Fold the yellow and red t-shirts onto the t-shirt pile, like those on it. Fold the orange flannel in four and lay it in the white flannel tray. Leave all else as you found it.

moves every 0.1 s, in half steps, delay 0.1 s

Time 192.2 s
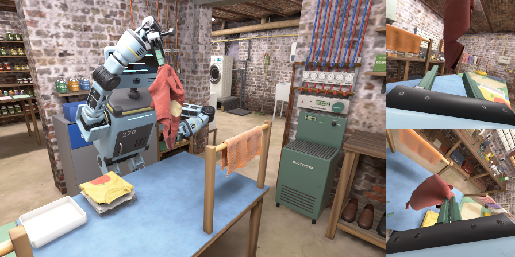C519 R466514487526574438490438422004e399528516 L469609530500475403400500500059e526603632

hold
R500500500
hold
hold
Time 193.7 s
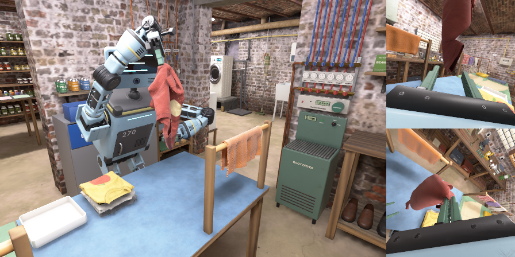C519 R466513487526574437490437423004e399528516 L467609523500474403400500500051e524604626

L492496445500500500497
L494494447
L497490449
L501490460
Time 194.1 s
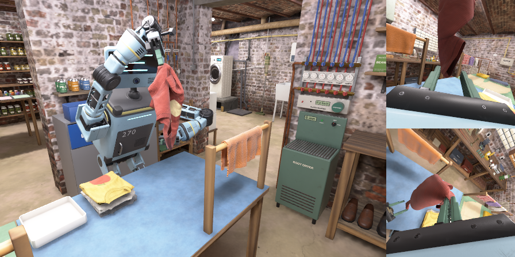C519 R466513487526574437490438423004e398528516 L466608511500474404400500500048e521603615

L502492471
L501496486
hold
hold
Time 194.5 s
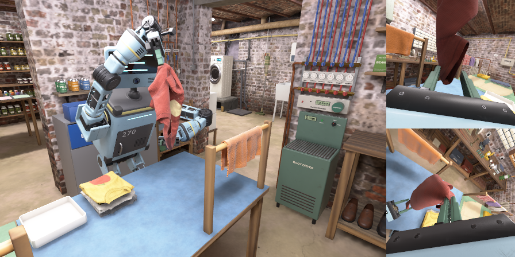C519 R466513487526574437490437423004e398528516 L466606506500474403400500500048e520602610

L500498500500500500487
hold
L500500500
hold
L500500500500500500488
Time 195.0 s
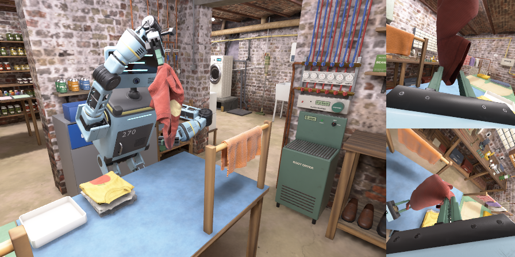C519 R466513487526574437490437423004e398528516 L466606505500474403400500500035e520602610

L500500500
L500500500500500500490
hold
L500500500500500500497
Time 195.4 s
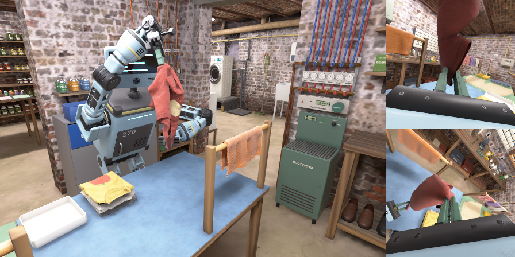C519 R466513487526574437490437423004e398528516 L466606505500474403400500500013e520602610

hold
L500500500500500500495
L499500502500500500495
hold
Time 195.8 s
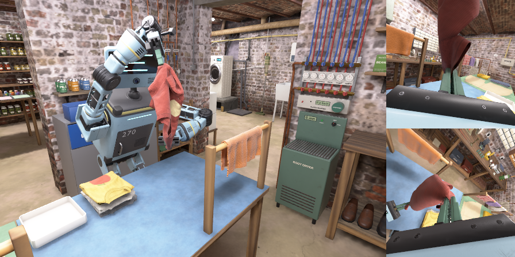C519 R466513487526574437490437423004e398528516 L466606505500474403400500500003e520602610

hold
hold
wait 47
R495502496500498500500 L506498505504504498500
R488506493501494498500 L512494514508508499500
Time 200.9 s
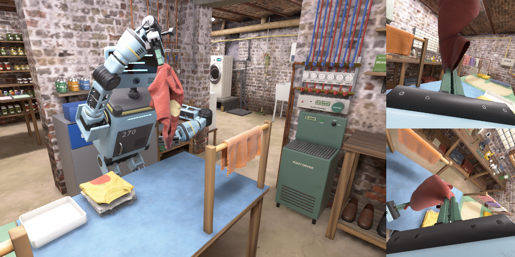C519 R466513487526574437490437423004e398528516 L466606506500474403400500500003e520602610

R480510489502488497500 L518488522511514499500
R476514486505484497500 L520482526515518497500
R476518486507484498500e457514448 L522478530515518497500
R476518489504484498500e458514454 L521478532515518497500
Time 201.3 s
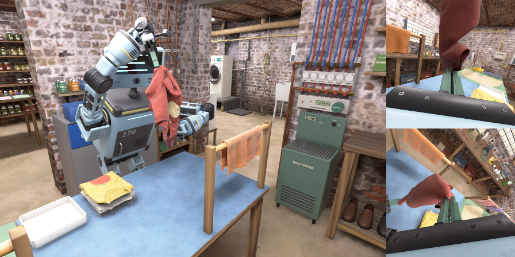C519 R462516484533574442496439420004e392530506 L470603511489484402401502511003e524595620

R476520489504482498500 L522476530515518497500
R476522489505482497500 L522474530515518497500
R477522490505484497500 L522470527517518495500
R479522491506484499500 L520468529518520496500e498454554
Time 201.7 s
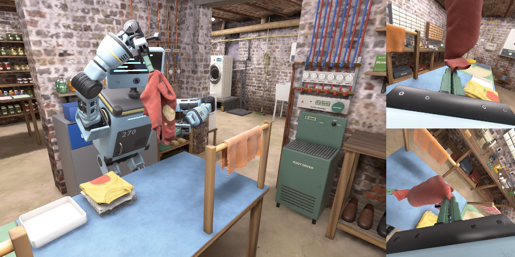C519 R456520482542575449506442419004e383534496 L475597518475496403403502525003e526585635

R481522492506482499500 L520468529517520498500e496464550
R481524492505482497500 L520470529515518497500e495478545
R481526492507482498500 L520470526513516493500
R481526495510480500500 L519468525513514490500
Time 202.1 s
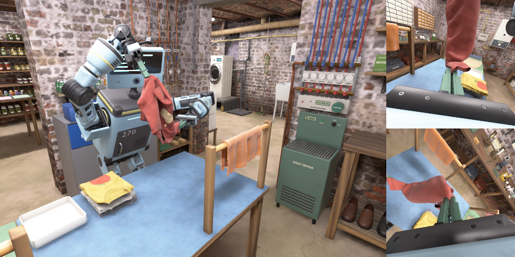C519 R452526480550576458516445418004e377540488 L479591524462508408408501538003e526577646

R482526496510478500500 L521464525513512487500
R482530496511478499500 L520464526513512487500e495490522
R482532496511478499500 L520458526513512487500e496492518
R482532496510478500500 L521458525513510487500e496488512
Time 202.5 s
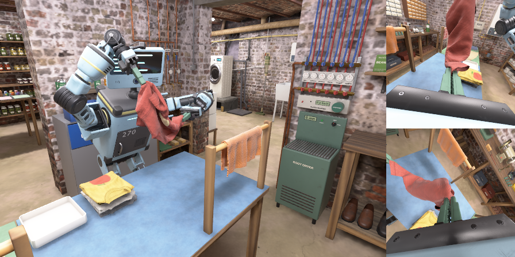C519 R448532479556578473529451418004e371547481 L484582530455521413412505547003e525575653

R484534498510478500500 L521458525513512487500e495484509
R484536498510478500500 L519456525513512487500
R486534499510478500500 L515454522513512487500
R486534502510476500500 L515454520513512487500
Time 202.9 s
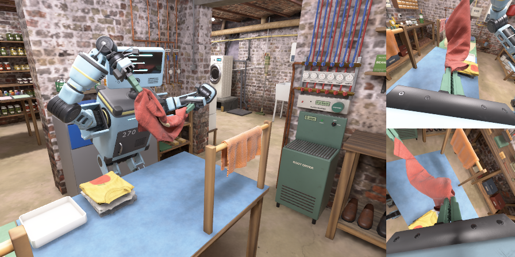C519 R444540479560580490544457421004e365557475 L489571536450536421418509556003e523570654

R488532503512476502500 L514454518513512487500
R488532506513478500500 L512454517513512487500e496478479
R489532507511482499500 L509452515512508484500e494474475
R491532508510484500500 L508450512512504484500e494474472
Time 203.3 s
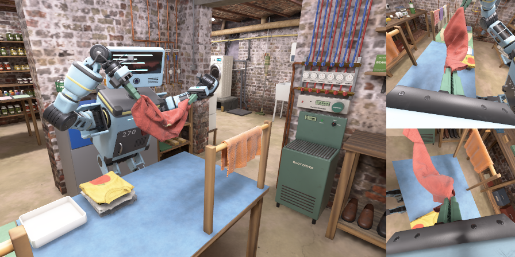C519 R442547480560580505555463425004e362563472 L491562540448546428423511563003e522566652

R491534511513490503500 L507444511514500483500e490466471
R494534513514494501500 L507444508512498482500e486460469
R496534515514494501500 L504442508512496482500e487466464
R496532518514494501500 L504442511513494480500e485466460
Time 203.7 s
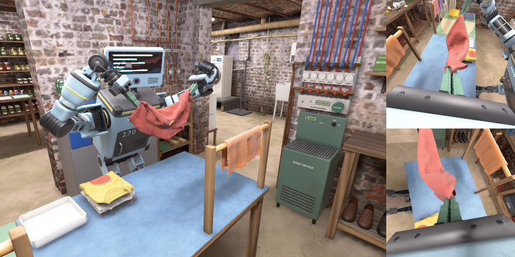C519 R440554482559579517561470426004e359570470 L493550542455560434425516564003e520559645

R498532519514496501500 L504442511513494480500e480460461
R499530520513496503500 L501442508512496482500e477460459
R503530522512496502500 L498440509512496482500e470454464
R505528522513496500500 L499444507512496482500
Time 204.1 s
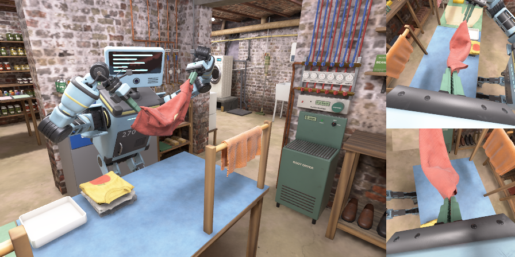C519 R440561487557577527564479426004e357575469 L493537544467572439426520564003e516551636

R504522521512496502500 L499454507510496485500
R503514515507496501500 L499468504506496489500
R505508509 L500482503502498494500
R502502504502500501500
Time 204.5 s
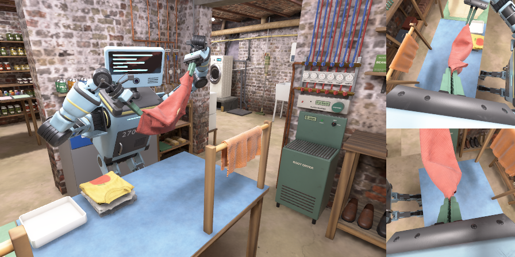C519 R441566491557575534566483426004e356579468 L493528546477579443426524563003e509540630

hold
hold
hold
hold
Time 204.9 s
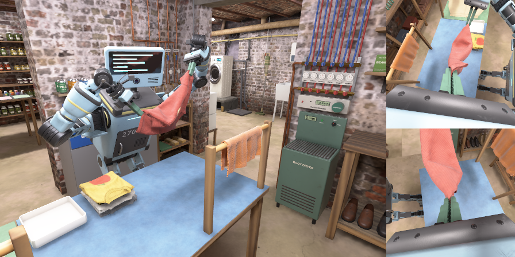C519 R441566491556575534566484426004e357579468 L493528546477579443426524563003e509540630

hold
hold
hold
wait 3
R508512506502500497500 L497498498501500498500
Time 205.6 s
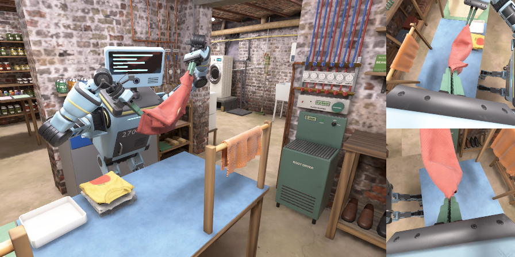C519 R441566491556575534566484426004e357579468 L493528546477579443426524563003e509540631

R514524514505498497500 L495496496502500497500
R523536523509498495500e497522498 L493494492504500495500
R528544530512498494500e497528498 L492492491507498495500
R531550532513496493500e500536497 L490490490508498493500
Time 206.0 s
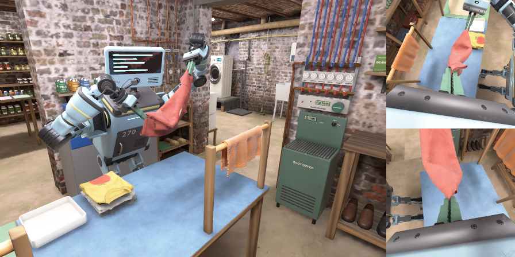C519 R445572495558572538566486426004e356582468 L492527544479581445427525563003e507539629

R531550532513496493500e504538498 L490490490506498492500
R531550532513496493500e501536498 L490492490505498494500
R531548532513498493500e503536500 L489490491507500495500
R531550532513498493500e504538501 L489492491508500493500
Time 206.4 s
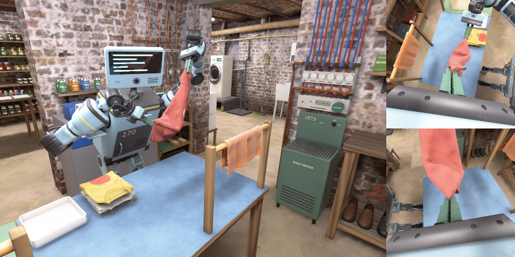C519 R452583502561565546567489427004e356590467 L490525542484584448427525564003e503535624

R529546531511498493500 L489490491506498492500
R523536526509498495500 L493494492504498495500
R518526519508498496500 L497496495502500497500
R510514510
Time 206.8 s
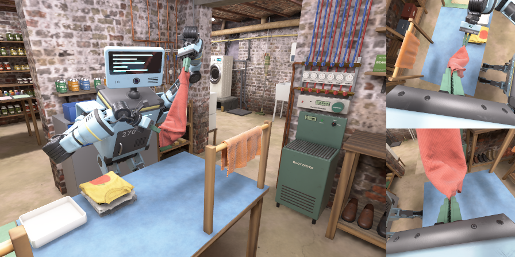C519 R458592508563558552568492427004e358598467 L488523540488587452427525564003e498532620

L498498499
R498500499
hold
hold
hold
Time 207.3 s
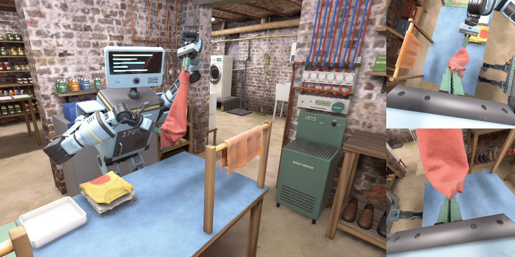C519 R459593508563557553568493427004e358600468 L488523540488587452428526564003e497531619

hold
hold
R500500500500500500510
R500500500500500500509
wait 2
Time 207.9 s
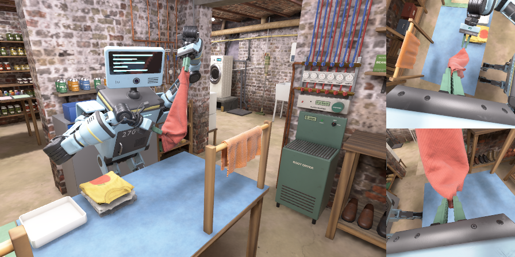C519 R459593508563557553568492427013e358600468 L488523540488587452428526564003e497531619

R500500500500500500525
hold
hold
hold
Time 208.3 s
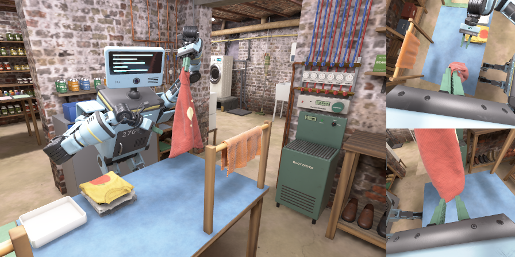C519 R459593508563557553568493427037e358600468 L488523540488587452428526564003e497531619

R500500500500500500512
hold
hold
hold
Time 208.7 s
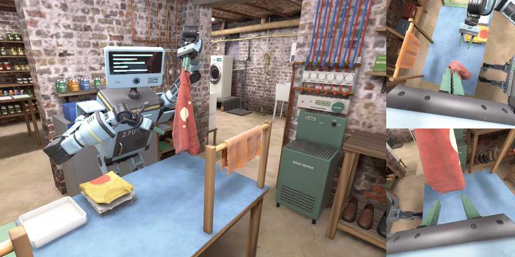C519 R459593508563557553568493427050e358600468 L488523540488587452428526564003e497531619

hold
hold
hold
R489500494502500497500
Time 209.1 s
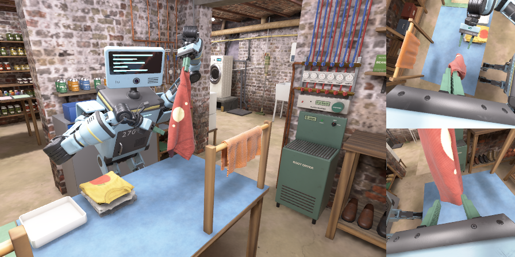C519 R459593508563557553568493427050e358600468 L488523540488587452428526564003e497531619

R477500484505500494500
R463500473509500492500
R452500467512498489500
R449500465512498489500
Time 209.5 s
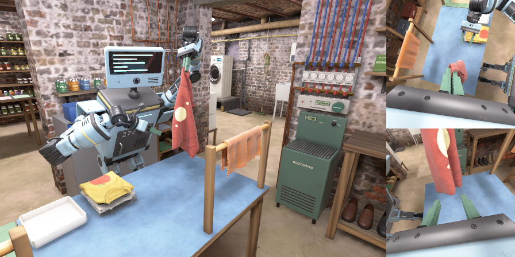C519 R454593505565552555567493427050e351602468 L488523540488587452428526564003e497531619

R450500466512498489500
R450500466513500487500
R450500466512500489500e435504517
R458500472509498492500e448496515
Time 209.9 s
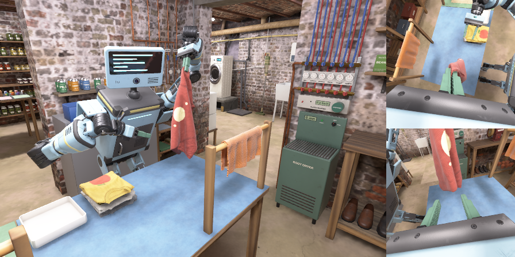C519 R443593497569541559567493426050e336606471 L488523540488587452428526564003e497531619

R472498480508498493500
R487500490
hold
R500500500
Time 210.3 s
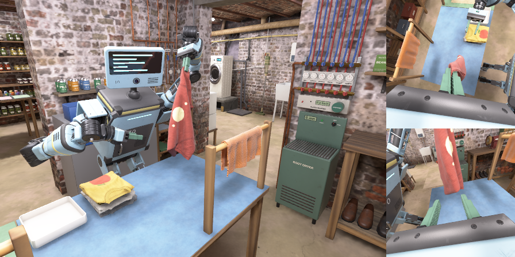C519 R436593493571534562567493426050e328605473 L488523540488587452428526564003e497531619

hold
hold
hold
hold
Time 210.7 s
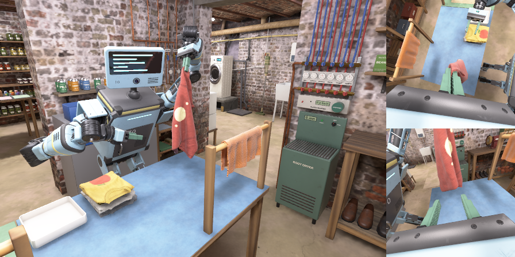C519 R436593492571534562567493427050e328605473 L488523540488587452428526564003e497531619

hold
hold
hold
hold
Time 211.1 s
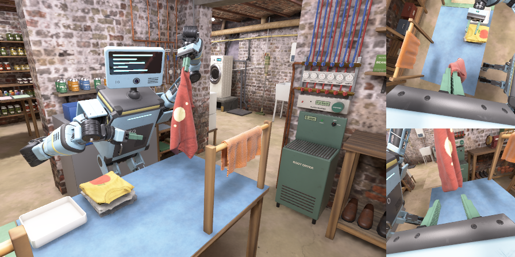C519 R436593492571534562567493427050e328605473 L488523540488587452428526564003e497531619

hold
hold
hold
hold
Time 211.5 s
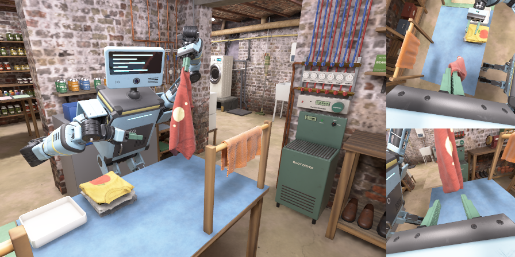C519 R436593493571534562568493427050e328605473 L488523540488587452428526564003e497531619

hold
hold
hold
hold
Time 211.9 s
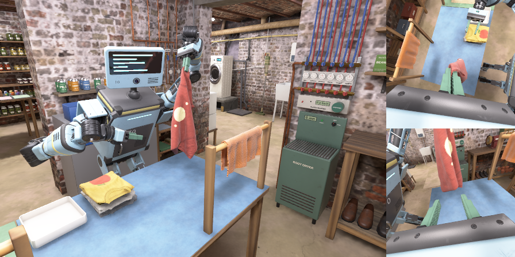C519 R436593493571534562568493427050e328605473 L488523540488587452428526564003e497531619

hold
hold
hold
hold
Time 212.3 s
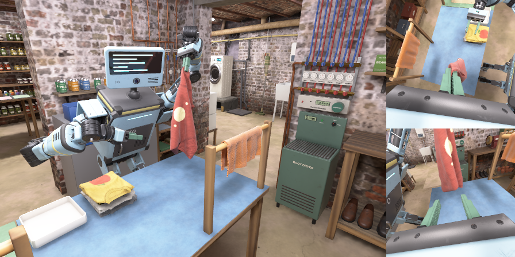C519 R436593493571534562568493427050e328605473 L488523540488587452428526564003e497531619

hold
hold
hold
hold
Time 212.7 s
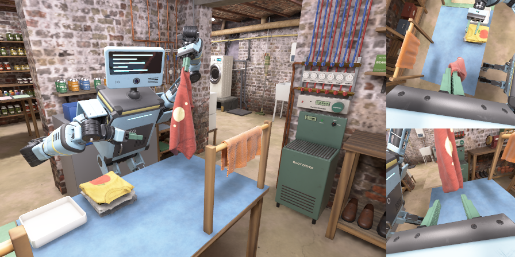C519 R436593493571534562568493427050e328605473 L488523540488587452428526564003e497531619

hold
hold
hold
hold
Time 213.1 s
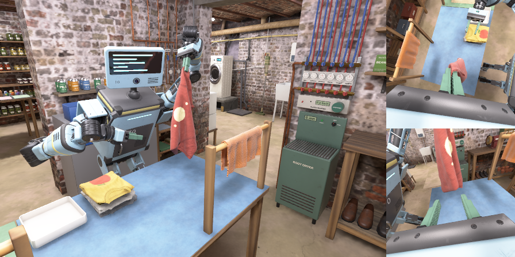C519 R436593493571534562568493427050e328605473 L488523540488587452428526564003e497531619

hold
hold
L500500500500494503500
L500500497502486507500
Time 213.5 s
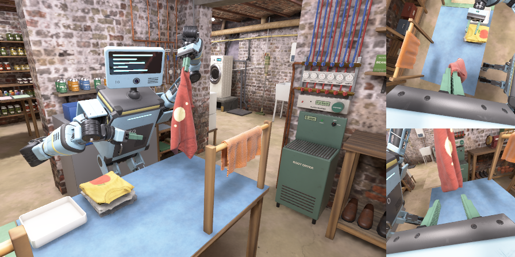C519 R436593492571534562568493427050e328605473 L488523540488587452426525563003e497531619

L501498496501480508500
L502498494501476511500
L502498494500472513500
L502498494500472513500
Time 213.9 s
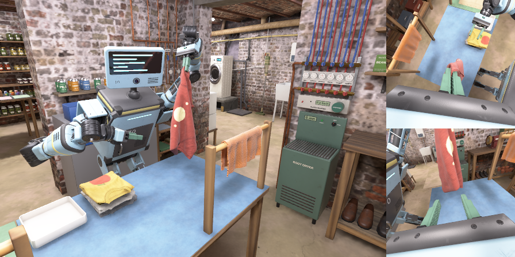C519 R436593492571534562568493427050e328605473 L488523539490587451416519551003e497531619

L501498496500472513500
L502498494500472513500e493492505
L502498494500472513500
L501498496502472514500
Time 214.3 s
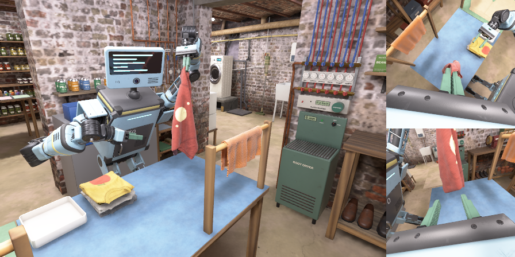C519 R436593492571534562568493427050e328605473 L489522538492586450406510531003e496530620

L502498494500472513500e500502490
L502498494501472511500
L502498494501472511500
L501496496500472513500
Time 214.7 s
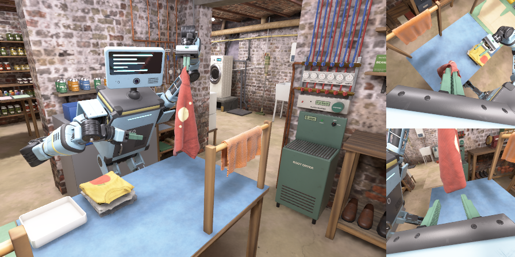C519 R436593492571534562567493427050e328605473 L489522536496586449400499507003e495530619

L501498496500474513500
L502500494500474513500
L502498494502472514500
L502498494502472514500
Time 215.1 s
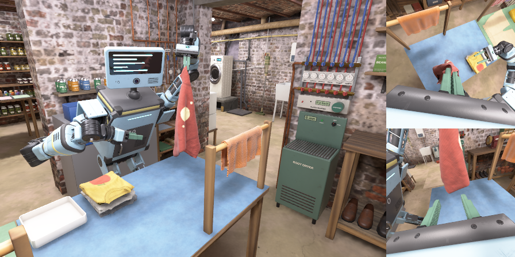C519 R436593493571534562568493427050e328605473 L490522535498586449402489486003e494529618

L501498496500472513500e499502492
L501500496500472513500
L502500494501472511500
L502498494501472511500
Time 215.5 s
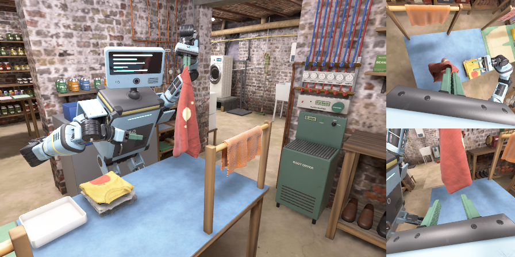C519 R436593493571534562568493427050e328605473 L490521534500586449407481468003e493529617

L501498496500472513500
L502498497500472513500
L504498495500472513500
L502498494500472513500
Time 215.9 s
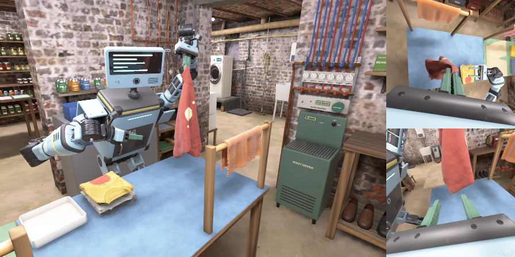C519 R436593493571534562568493427050e328605473 L490521533503586450418473449003e491528616

L501500496502472514500
L501500496503472512500
L501498496501472511500
L501498496500472513500
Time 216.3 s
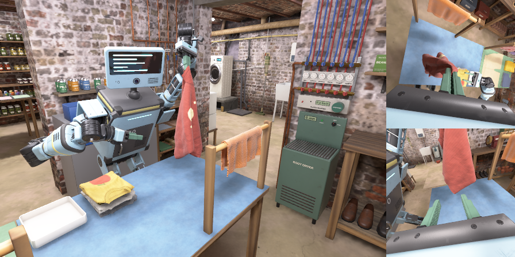C519 R436593493571534562568493427050e328605473 L491521532505587452435467432003e489527614

L501498496500474513500
L501498496500474513500
L501498496500472513500
L501500496501472511500
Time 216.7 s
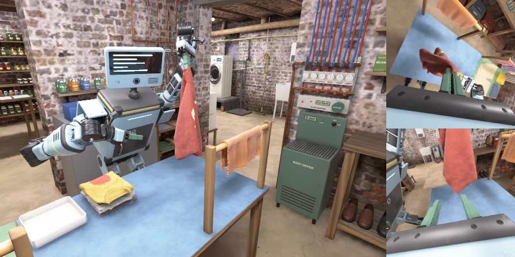C519 R436593493571534562568493427050e328605473 L491520531507588453456461419003e486527611

L504500495501472511500
L502498494500472513500
L501498496500478510500
L501500498501486506500
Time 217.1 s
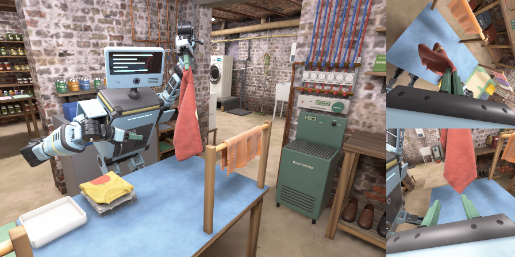C519 R436593492571534562568493427050e328605473 L491520530508589455475458412003e484526609

L500500500500492503500
hold
hold
hold
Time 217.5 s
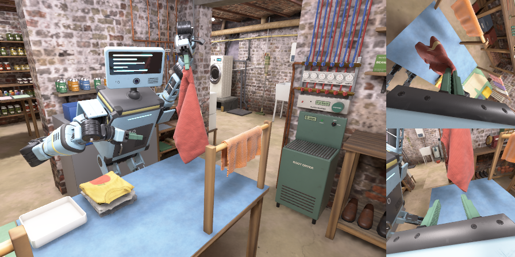C519 R436593493571534562568493427050e328605473 L491520530509589456481458411003e483526608

hold
hold
hold
hold
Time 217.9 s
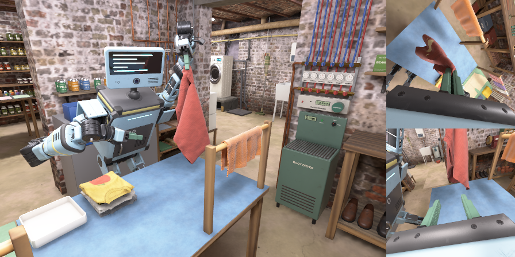C519 R436593493571534562568493427050e328605473 L491520530509589456480458411003e483526608

hold
hold
hold
hold
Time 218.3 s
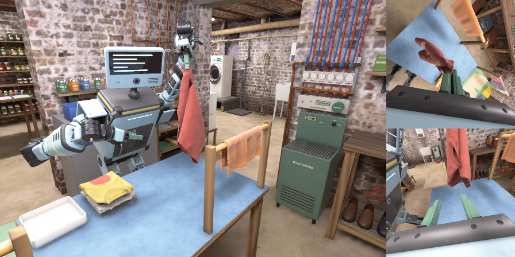C519 R436593493571534562568493427050e328605473 L491520530509589456480458411003e483526608

hold
hold
hold
hold
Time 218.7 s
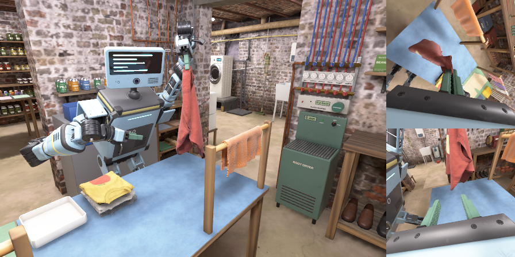C519 R436593493571534562568493427050e328605473 L491520530509589456480458411003e483526608

hold
hold
hold
hold
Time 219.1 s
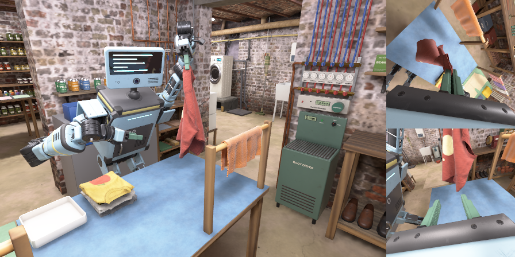C519 R436593493571534562568493427050e328605473 L491520530509589456480458411003e483526608

hold
hold
hold
hold
